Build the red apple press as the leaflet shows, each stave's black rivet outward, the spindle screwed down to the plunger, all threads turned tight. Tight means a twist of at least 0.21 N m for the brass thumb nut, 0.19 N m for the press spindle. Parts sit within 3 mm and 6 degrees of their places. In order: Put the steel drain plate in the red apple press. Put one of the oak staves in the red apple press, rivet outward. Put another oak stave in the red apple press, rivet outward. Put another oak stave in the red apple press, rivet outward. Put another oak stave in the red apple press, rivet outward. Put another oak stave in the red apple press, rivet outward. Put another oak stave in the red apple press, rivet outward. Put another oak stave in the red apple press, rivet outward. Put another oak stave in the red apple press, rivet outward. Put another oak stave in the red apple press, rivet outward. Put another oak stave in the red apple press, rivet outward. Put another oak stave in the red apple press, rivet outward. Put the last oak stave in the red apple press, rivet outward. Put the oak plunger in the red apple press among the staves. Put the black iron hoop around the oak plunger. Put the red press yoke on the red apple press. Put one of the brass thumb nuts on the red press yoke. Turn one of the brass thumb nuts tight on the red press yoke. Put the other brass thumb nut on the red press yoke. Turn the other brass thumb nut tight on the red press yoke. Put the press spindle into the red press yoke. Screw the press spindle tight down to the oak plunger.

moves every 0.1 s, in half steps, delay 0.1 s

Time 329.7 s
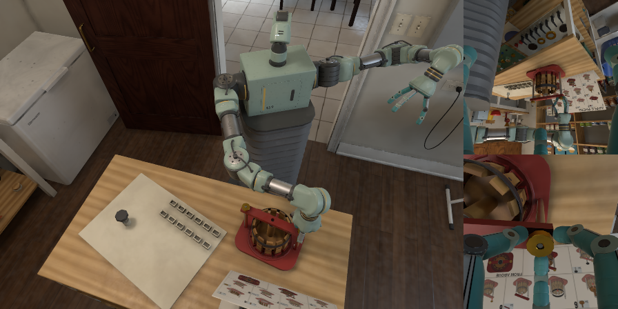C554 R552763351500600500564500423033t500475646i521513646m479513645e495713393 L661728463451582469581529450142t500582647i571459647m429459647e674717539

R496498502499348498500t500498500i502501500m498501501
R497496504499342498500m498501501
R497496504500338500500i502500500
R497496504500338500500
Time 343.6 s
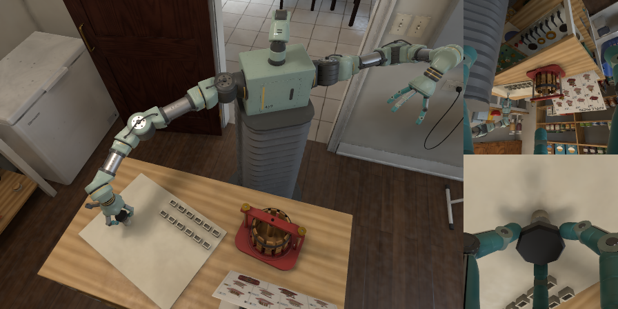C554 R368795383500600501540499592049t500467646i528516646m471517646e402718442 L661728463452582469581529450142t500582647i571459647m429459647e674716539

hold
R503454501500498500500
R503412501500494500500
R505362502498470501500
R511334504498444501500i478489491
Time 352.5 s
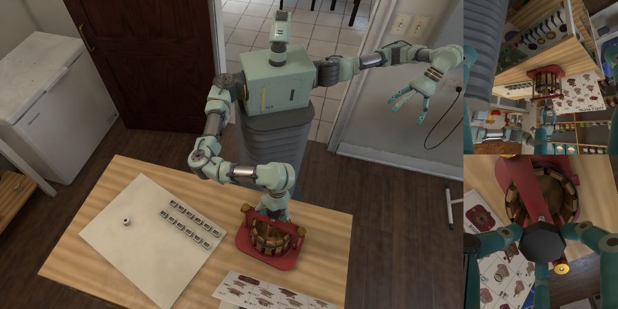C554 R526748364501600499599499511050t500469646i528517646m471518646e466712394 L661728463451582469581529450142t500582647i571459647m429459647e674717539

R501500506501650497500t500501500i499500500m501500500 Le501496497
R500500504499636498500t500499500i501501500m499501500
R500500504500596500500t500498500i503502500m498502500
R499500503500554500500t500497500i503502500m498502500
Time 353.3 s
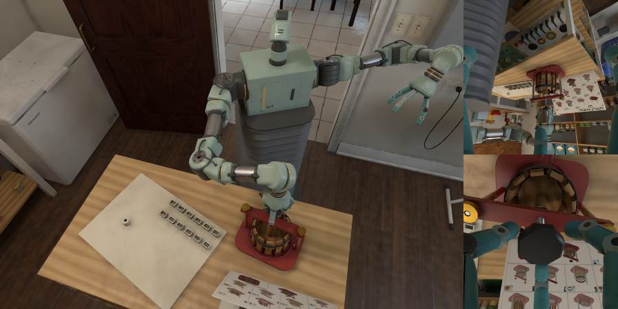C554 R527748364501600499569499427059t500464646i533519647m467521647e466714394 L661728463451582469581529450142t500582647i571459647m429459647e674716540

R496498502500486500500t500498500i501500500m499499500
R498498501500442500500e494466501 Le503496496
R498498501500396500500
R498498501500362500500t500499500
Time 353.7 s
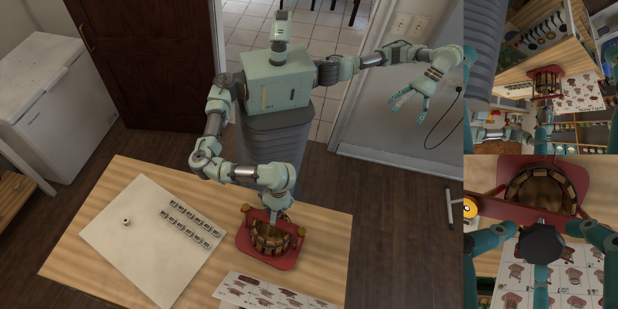C554 R527749364500600499578499438061t500462646i533520647m466520647e466713394 L661728463452582469581529450142t500582647i571459647m429459647e674716540

R496498502500346500500
R498496501500340500500
R498498501500338500500
R498498501500338500500
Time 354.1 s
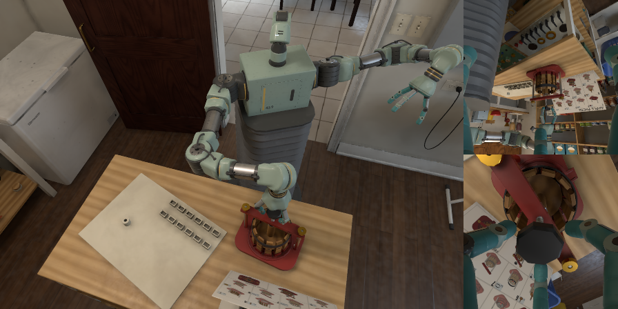C554 R527749364500600500599500513062t500461646i534520647m466519647e464705395 L661728463451582469581529450142t500582647i571459647m429459647e674716540

R496498502500338500500
R496498502500338500500
R496498502500338500500
R496498502500338500500
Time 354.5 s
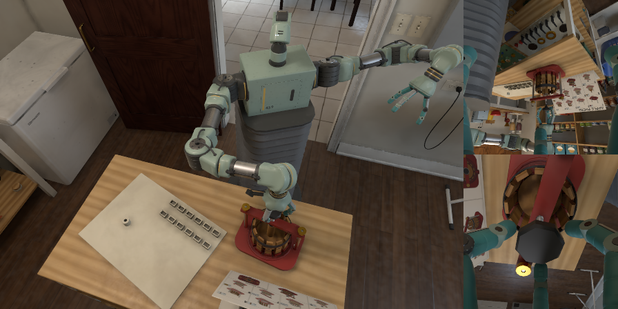C554 R527749364500600500554500584062t500461646i534520647m466519647e464700395 L661728463451582469581529450142t500582647i571459647m429459647e674716540

R496498502500338500500
R498498501500338500500
R498496501500338500500
R498498501500338500500
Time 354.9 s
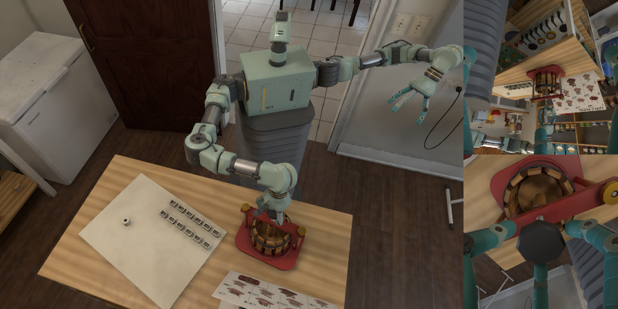C554 R527749364500600500471500596062t500461646i534520647m466519647e464695396 L661728463451582469581529450142t500582647i571459647m429459647e674716540

R496496502500338500500
R496498502502338499500
R496496502501338497500e504488500
R496498502502338499500
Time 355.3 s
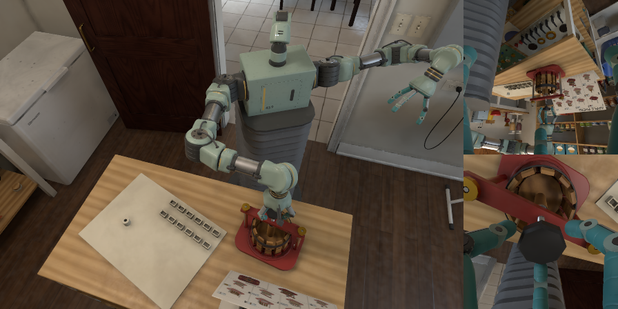C554 R527749364499600500408499540062t500461646i534520647m466519647e464690397 L661728463451582469581529450142t500582647i571459647m429459647e674716540

R496498502499338498500
R496498502500338500500
R497498504499338498500
R497498504500338500500
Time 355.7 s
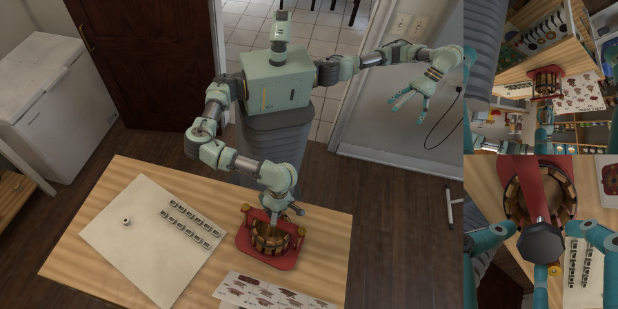C554 R527749364500600500410500456062t500461646i534520647m466519647e464688397 L661728463451582469581529450142t500582647i571459647m429459647e674716540

R497498504500338500500t500505500i496497500m505497500
R496498502500338500500t500510500m509495500
R498498501502352499500i496497500m504498500
R496498502502394499500t500504500i496498500m500500499
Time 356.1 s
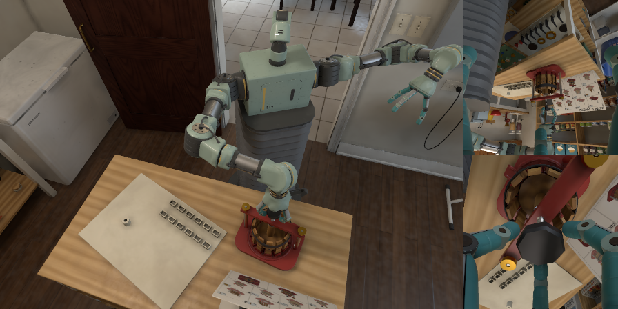C554 R527749364500600500474500403053t500467646i531517647m470517647e465685398 L661728463451582469581529450142t500582647i571459647m429459647e674716540

Rt500501500m504499499
Rt500506498i491495497m513494496
Rt500512496i485491495m520490494
Rt500515494i483490493m521489492
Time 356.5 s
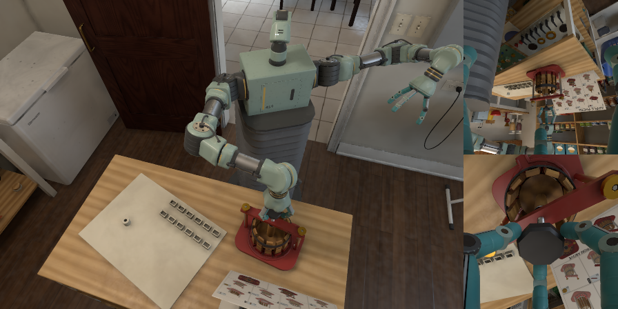C554 R527749364500600500509500400051t500467647i529516646m470516646e465684398 L661728463451582469581529450142t500582647i571459647m429459647e674716540

Rt500515495
R498496501498514501500m520490493
R498496501498556501500
R498498501500602500500i483492494
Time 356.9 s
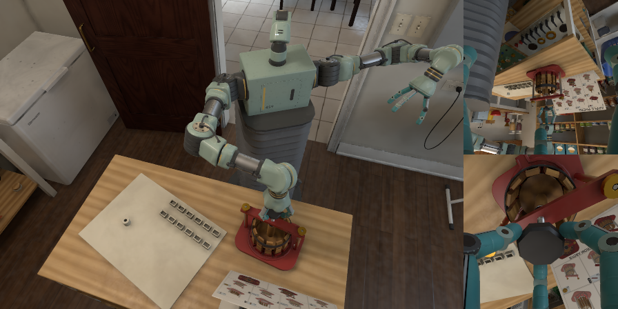C554 R527749364500600500507500400049t500468646i529515646m471516646e465684398 L661728463451582469581529450142t500582647i571459647m429459647e674716540

R498498501499638498500
R498498501499654498500
R498498501498660501500e502520495
R498498501500662500500
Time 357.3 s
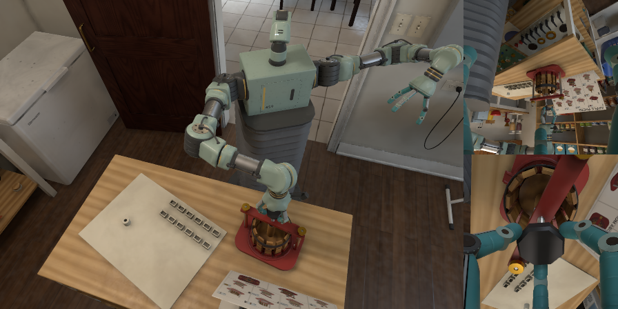C554 R527749364500600500442500419049t500468646i529515646m471517646e465685398 L661728463451582469581529450142t500582647i571459647m429459647e674716540

R498498501500662500500i482493493m519488492
R496498502500662500500
R496498502500662500500
R497498504500662500500
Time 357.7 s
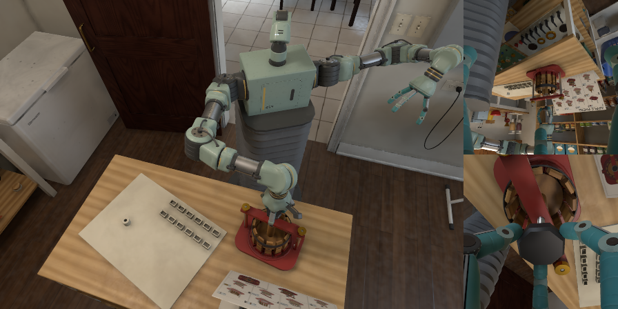C554 R527749364500600500400500491049t500468646i529516646m471516647e464688397 L661728463451582469581529450142t500582647i571459647m429459647e674716540

R497498504498662501500e501530493
R497498504498662501500
R497498504500662500500
R497498504500662500500
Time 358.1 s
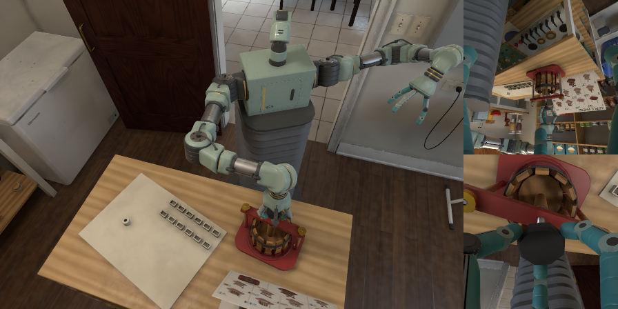C554 R527749364500600500429500570049t500468646i529516646m471517646e464692396 L661728463451582469581529450142t500582647i571459647m429459647e674715540

R497498504500662500500
R498498505500662500500
R500498504500662500500
R500498504500662500500
